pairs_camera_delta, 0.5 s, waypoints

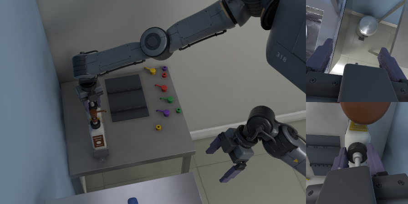R -249 15 1615, 0 63 78, -90 34 -27, 39. L 199 191 1204, -47 66 58, -31 -74 59, 94. Base. Camera 2243, 0 -62 -78

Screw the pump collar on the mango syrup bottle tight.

R: position x=-1 y=+0 z=+0 rotation rx=+0.4 ry=+0.1 rz=+0.7 grip=+11 | L: position x=+0 y=+0 z=+0 | base forward=+0 left=+0 turn_left=+0.0
